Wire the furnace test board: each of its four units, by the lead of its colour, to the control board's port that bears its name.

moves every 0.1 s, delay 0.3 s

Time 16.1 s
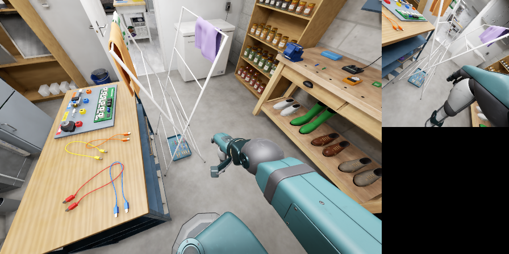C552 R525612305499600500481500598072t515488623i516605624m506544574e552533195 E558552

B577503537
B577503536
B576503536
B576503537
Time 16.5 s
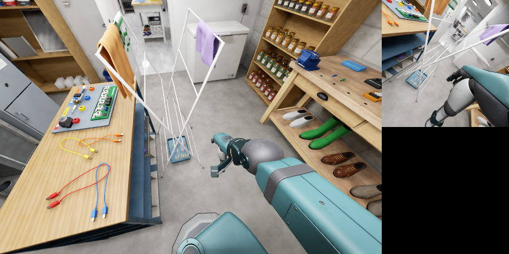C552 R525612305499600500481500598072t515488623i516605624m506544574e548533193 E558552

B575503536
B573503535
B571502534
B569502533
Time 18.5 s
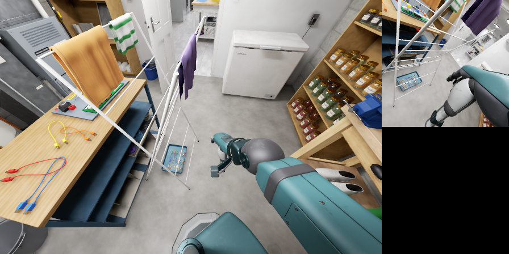C552 R525612305499600500481500598072t515488623i516605624m506544574e551533194 E558552

B505500504
B510501507
B516501509
B522501509
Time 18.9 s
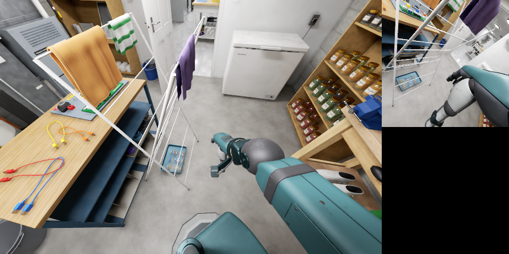C552 R525612305499600500481500598072t515488623i516605624m506544574e552533195 E558552

B527501508
B531500510
B536501512
B541501516
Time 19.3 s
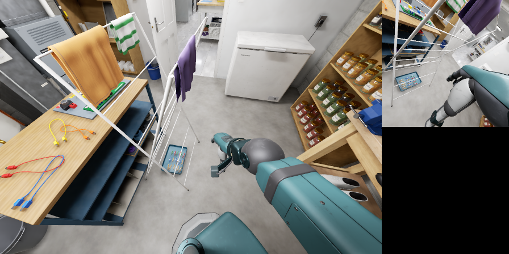C552 R525612305499600500481500598072t515488623i516605624m506544574e551533194 E558552

B545501519
B549501519
B553501522
B557501523
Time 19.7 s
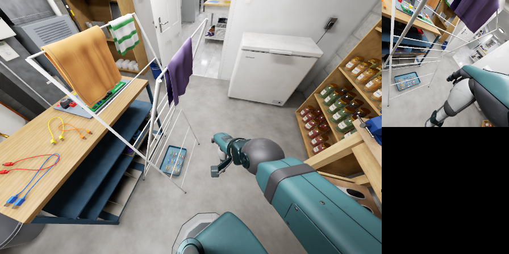C552 R525612305499600500481500598072t515488623i516605624m506544574e550533194 E558552

B560501526
B564501528
B566501530
B569502531
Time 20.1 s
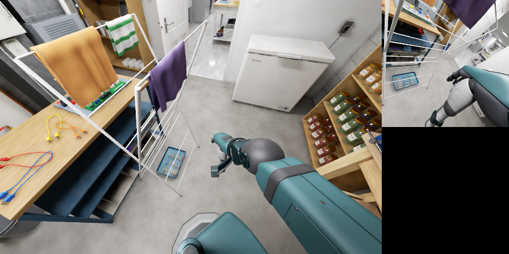C552 R525612305499600500481500598072t515488623i516605624m506544574e549533193 E558552

B571502533
B573502533
R500501500 B574502533
B576502535
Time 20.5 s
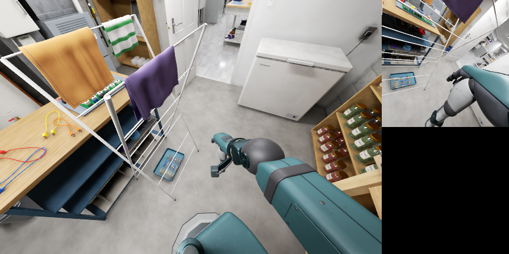C552 R525612305499600500481500598072t515488623i516605624m506544574e552533195 E558552

B576502536
B577502536
B577503536
B577503536
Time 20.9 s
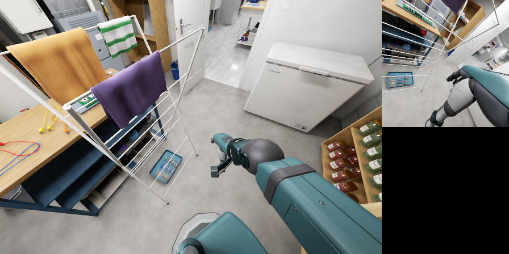C552 R525612305499600500481500598072t515488623i516605624m506544574e548533193 E558552

B576503535
B575502533
B573502533
B572502534
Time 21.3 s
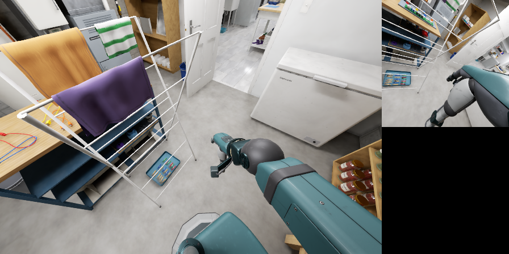C552 R525612305499600500481500598072t515488623i516605624m506544574e548533193 E558552

B570503533
B568502531
B565502529
B561502528
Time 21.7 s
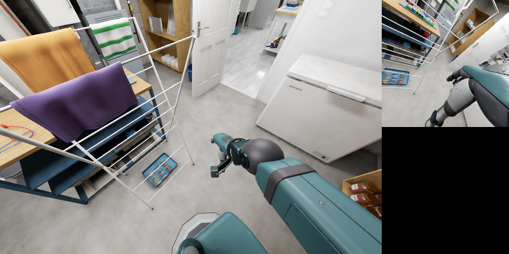C552 R525612305499600500481500598072t515488623i516605624m506544574e552533195 E558552

B558502527
B555502524
B551501522
B547501520
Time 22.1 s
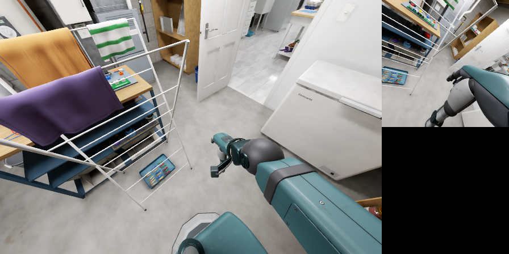C552 R525612305499600500481500598072t515488623i516605624m506544574e549533193 E558552

B543501518
R500499500 B538501517
B533501514
B529501512
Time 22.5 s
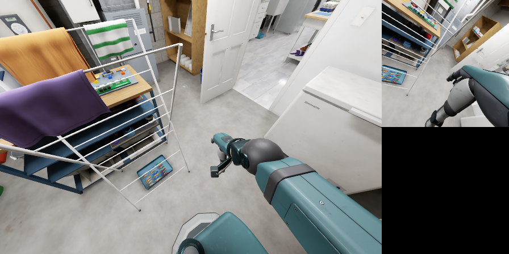C552 R525612305499600500481500598072t515488623i516605624m506544574e550533194 E558552

B524501509
B518500506
B513500504
B508500503
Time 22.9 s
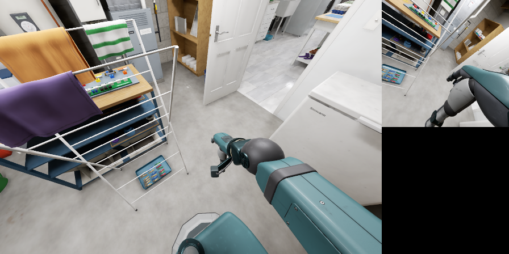C552 R525612305499600500481500598072t515488623i516605624m506544574e550533194 E558552

B504500503
B505500505
B511500510
B519501515
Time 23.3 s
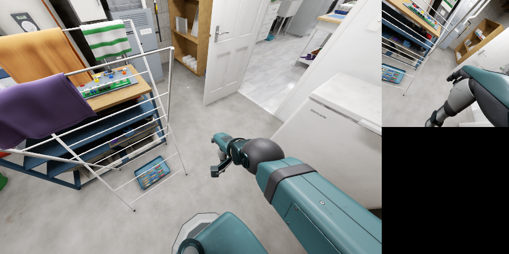C552 R525612305499600500481500598072t515488623i516605624m506544574e552533195 E558552

B526501519
B534501522
B541501525
B547501531
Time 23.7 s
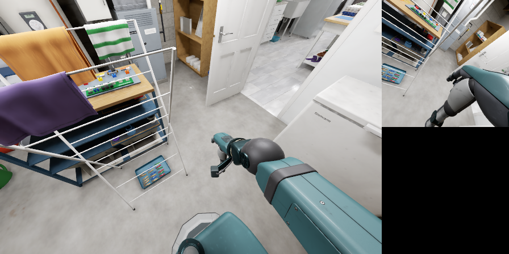C552 R525612305499600500481500598072t515488623i516605624m506544574e550533194 E558552

B553502537
B558502542
B563502544
B566503546
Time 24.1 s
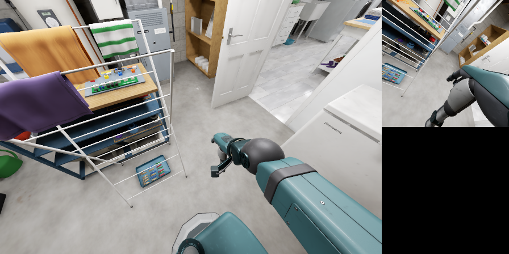C552 R525612305499600500481500598072t515488623i516605624m506544574e549533193 E558552

R499500500 B569503551
B571504552
B573504552
B574504552
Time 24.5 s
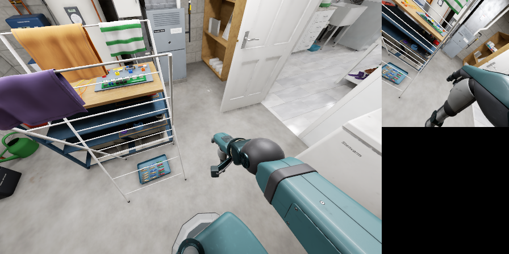C552 R525612305499600500481500598072t515488623i516605624m506544574e548533193 E558552

B574504552
B572504552
B570503550
B568503547
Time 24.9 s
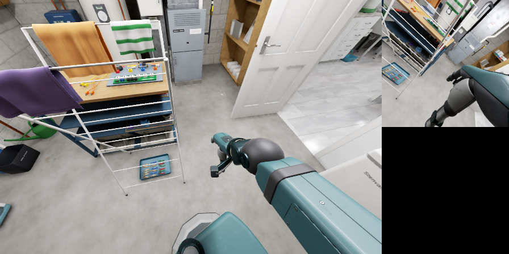C552 R525612305499600500481500598072t515488623i516605624m506544574e552533195 E558552

B565503546
B560503543
B555502538
B550502534
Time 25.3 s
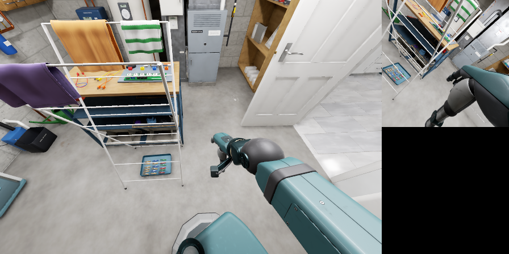C552 R525612305499600500481500598072t515488623i516605624m506544574e551533195 E558552

B544501530
B538501525
B531501520
R500500500 B523500516
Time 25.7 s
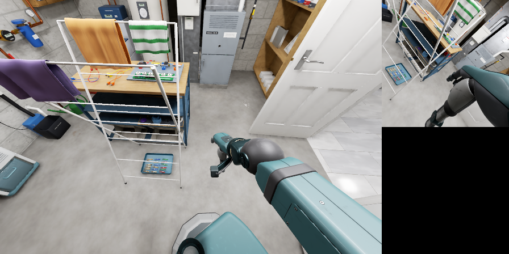C552 R525612305499600500481500598072t515488623i516605624m506544574e549533193 E558552

B515500509
R500500499 B508500505
hold
hold
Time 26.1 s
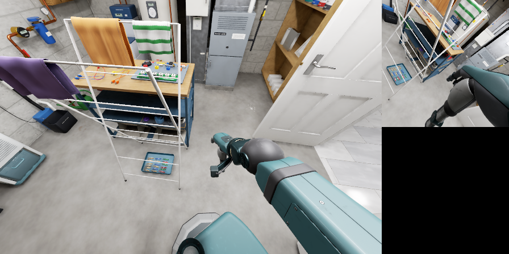C552 R525612305499600500481500598072t515488623i516605624m506544574e551533194 E558552

hold
hold
hold
hold
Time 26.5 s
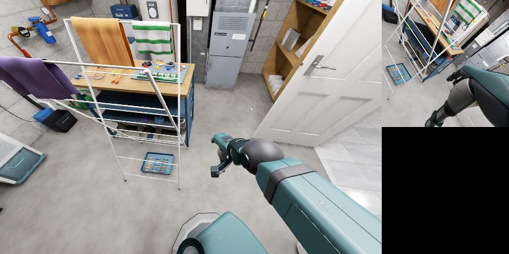C552 R525612305499600500481500598072t515488623i516605624m506544574e552533195 E558552

hold
hold
hold
B504500503
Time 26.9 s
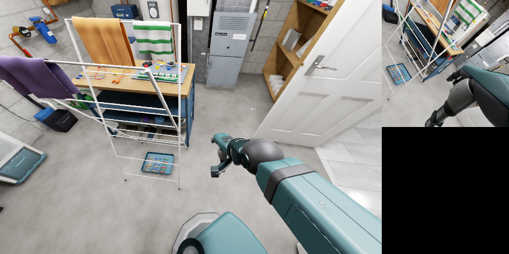C552 R525612305499600500481500598072t515488623i516605624m506544574e552533195 E558552

B511500509
B518500515
B525500520
B532501525
R500500500 B539501531
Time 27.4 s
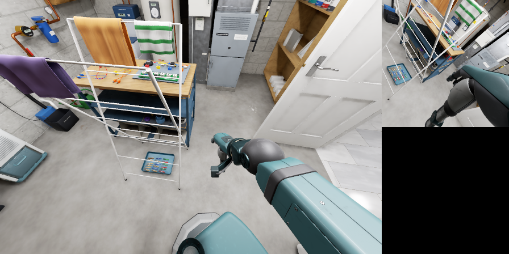C552 R525612305500600500481500598072t515488623i516605624m506544574e552533195 E558552

B545501536
B551502541
B556502547
B560503551
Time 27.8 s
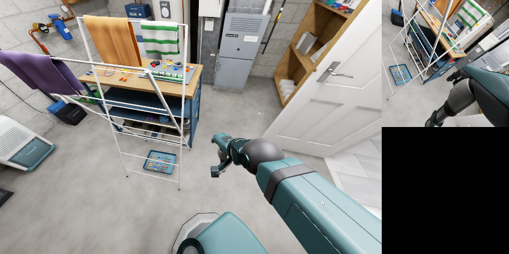C552 R525612305499600500481500598072t515488623i516605624m506544574e554533197 E558552

B564503554
R499500500 B568503557
B571504559
B572504563
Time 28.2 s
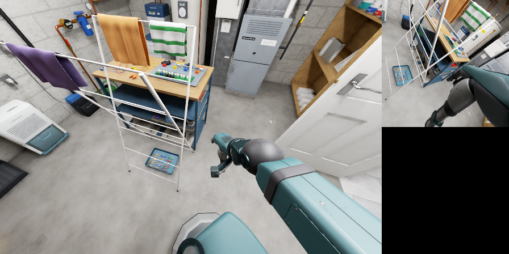C552 R525612305499600500481500598072t515488623i516605624m506544574e552533195 E558552

B573504562
B574504562
B575505563
B574505562
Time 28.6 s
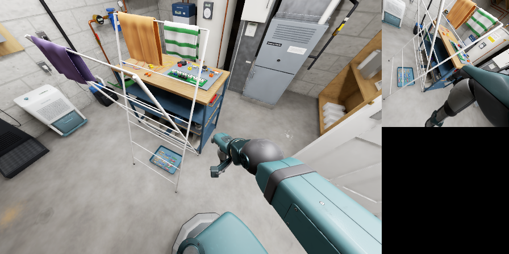C552 R525612305499600500481500598072t515488623i516605624m506544574e552533195 E558552

B571504559
B569504557
B566504556
B562504553
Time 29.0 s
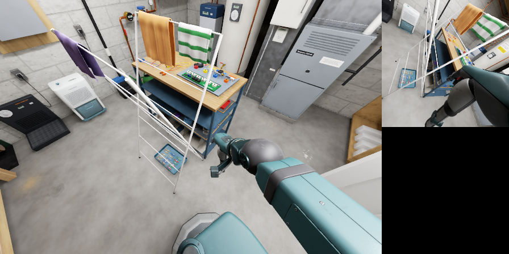C552 R525612305499600500481500598072t515488623i516605624m506544574e552533195 E558552

B558503548
B554503543
B548502539
B542502534
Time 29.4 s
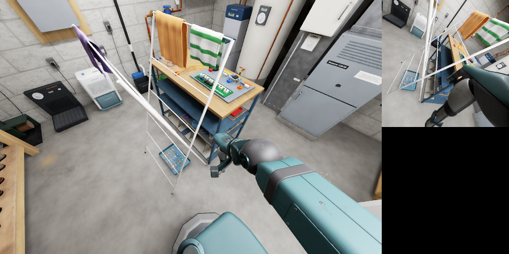C552 R525612305499600500481500598072t515488623i516605624m506544574e554533197 E558552

B535502529
B529501523
R500500500 B522501515
B515501509
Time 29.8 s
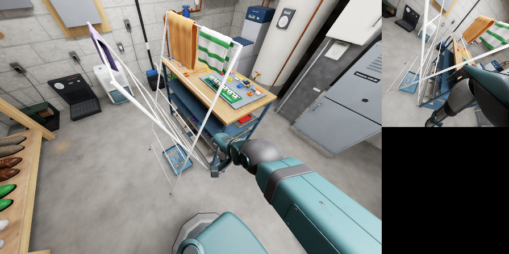C552 R525612305499600500481500598072t515488623i516605624m506544574e553533196 E558552

B507501505
B503501502
B505501502
B511501502
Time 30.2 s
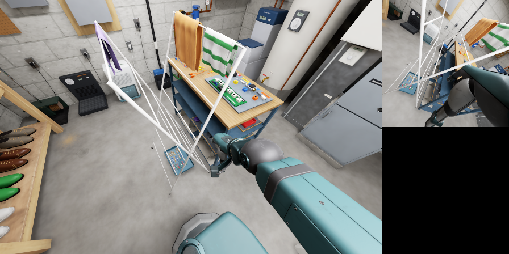C552 R525612305499600500481500598072t515488623i516605624m506544574e552533195 E558552

B517501500
B523501498
B528500496
R501500500 B533500493
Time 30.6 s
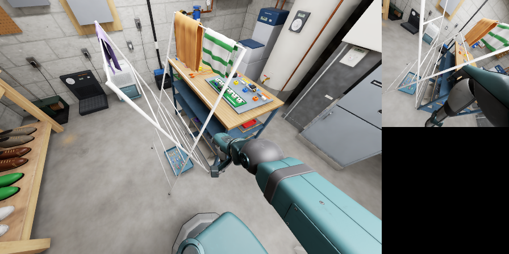C552 R525612305499600500481500598072t515488623i516605624m506544574e553533196 E558552

B538500493
B543500494
B548499493
B552499493
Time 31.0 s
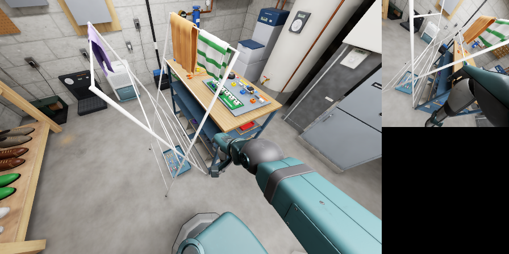C552 R525612305499600500481500598072t515488623i516605624m506544574e552533195 E558552

B556499495
B560499497
B563499497
B566499497
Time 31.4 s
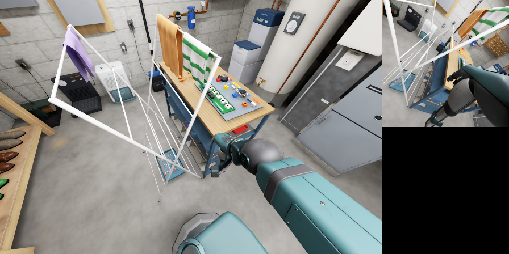C552 R525612305499600500481500598072t515488623i516605624m506544574e554533197 E558552

B569499498
B571499499
B573499500
B575499500
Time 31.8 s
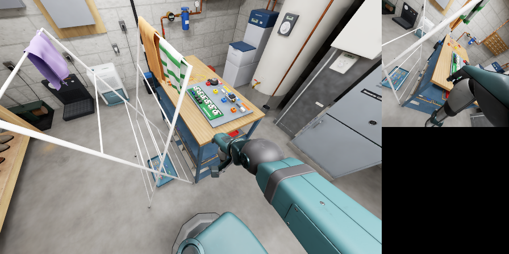C552 R525612305499600500481500598072t515488623i516605624m506544574e552533195 E558552

B576499501
B576499502
B576499502
B576499502
